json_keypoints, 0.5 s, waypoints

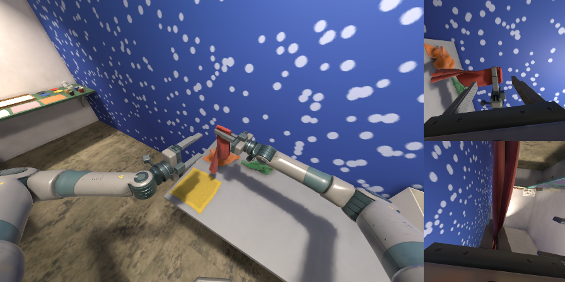R 727 6 423, 57 82 5, -82 57 1, 8. L 591 85 437, 82 -57 -9, 7 -5 100, 100. Base. Head 3 40. Camera 141 5 852, 76 4 -65, 5 -100 0
{"right": {"points": [658.2, -92.3, 417.2, 738.2, -1.9, 422.9, 715.7, 13.8, 423.1]}, "left": {"points": [492.8, 153.3, 446.9, 595.4, 82.5, 496.2, 586.7, 88.1, 376.9]}, "base": [0.0, 0.0, 0.000], "head": [0.052, 0.701]}

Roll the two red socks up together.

{"right": {"points": [658.0, -92.5, 417.1, 736.5, -0.9, 419.8, 716.7, 12.5, 427.5]}, "left": {"points": [493.1, 152.8, 446.1, 595.4, 81.9, 496.0, 587.6, 87.6, 376.7]}, "base": [0.0, 0.1, 0.000], "head": [0.051, 0.702]}
